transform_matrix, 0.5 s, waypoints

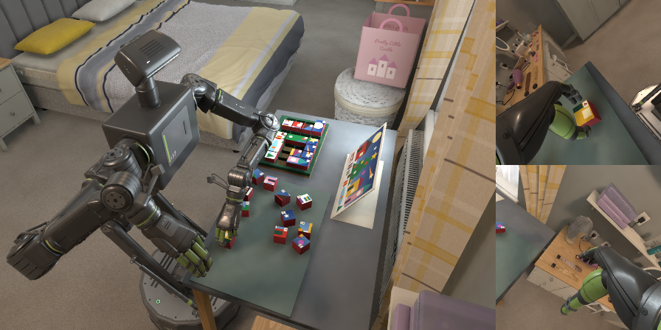R 352 -410 1176, 0 0 -100, 100 0 0, 96, tips 15 -12 123, 21 106 124, 4 106 125, -13 107 122, -28 104 102. L 285 -90 821, 0 0 -100, 2 100 0, 56, tips 15 -12 124, 24 -82 125, 6 -82 125, -10 -40 66, -21 -39 60. Base. Camera 691 -801 1909, -29 67 -68, 93 36 -4
right matrix: 0.000 1.000 0.004 0.352 1.000 0.000 -0.005 -0.410 -0.005 0.004 -1.000 1.176; gripper: 0.096; thumb: 0.015 -0.012 0.123; index: 0.021 0.106 0.124; middle: 0.004 0.106 0.125; ring: -0.013 0.107 0.122; little: -0.028 0.104 0.102
left matrix: -1.000 0.017 -0.001 0.285 0.017 1.000 -0.002 -0.090 0.001 -0.002 -1.000 0.821; gripper: 0.056; thumb: 0.015 -0.012 0.124; index: 0.024 -0.082 0.125; middle: 0.006 -0.082 0.125; ring: -0.010 -0.040 0.066; little: -0.021 -0.039 0.060
base: 0.000 0.000 0.000

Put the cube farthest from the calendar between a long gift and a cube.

left matrix: -1.000 0.017 0.000 0.285 0.017 1.000 -0.003 -0.090 0.000 -0.003 -1.000 0.810; gripper: 0.038; thumb: 0.015 -0.020 0.124; index: 0.024 -0.072 0.125; middle: 0.006 -0.072 0.125; little: -0.021 -0.039 0.059
